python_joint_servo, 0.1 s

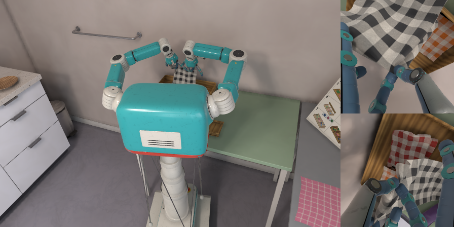R joints 96 38 -71 93 76 -87 -73, 541 -74 246, 43 1 -90, -77 52 -37, 0, tips 0 -5 123, 75 0 122, 0 5 121, -76 0 122. L joints 91 34 -63 84 77 -81 44, 566 38 247, 37 -21 -90, -83 37 -43, 0, tips 0 2 123, 83 0 119, 0 -7 125, -75 0 122. Torso joints 420. Base. Camera -952 -270 1095, 76 19 -62, 18 -98 -9
right.servo_j([1.680, 0.665, -1.237, 1.624, 1.318, -1.517, -1.280])
right.gripper.move(0.000)
right.move_thumb(0.000, -0.005, 0.123)
right.move_index(0.075, 0.000, 0.122)
right.move_middle(0.000, 0.005, 0.121)
right.move_ring(-0.076, 0.000, 0.122)
left.servo_j([1.590, 0.599, -1.096, 1.465, 1.346, -1.417, 0.766])
left.gripper.move(0.000)
left.move_thumb(0.000, 0.002, 0.123)
left.move_index(0.083, 0.000, 0.119)
left.move_middle(0.000, -0.007, 0.125)
left.move_ring(-0.075, 0.000, 0.122)
torso.move(0.420)
base.move(0.000, 0.000, 0.000)

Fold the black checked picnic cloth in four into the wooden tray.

right.servo_j([1.686, 0.673, -1.239, 1.605, 1.299, -1.506, -1.309])
right.move_thumb(0.000, 0.013, 0.109)
right.move_index(0.076, 0.000, 0.122)
right.move_middle(0.000, -0.019, 0.103)
left.servo_j([1.605, 0.579, -1.097, 1.425, 1.325, -1.401, 0.750])
left.move_thumb(0.000, -0.019, 0.107)
left.move_index(0.085, 0.000, 0.117)
left.move_middle(0.000, 0.024, 0.099)
left.move_ring(-0.076, 0.000, 0.122)
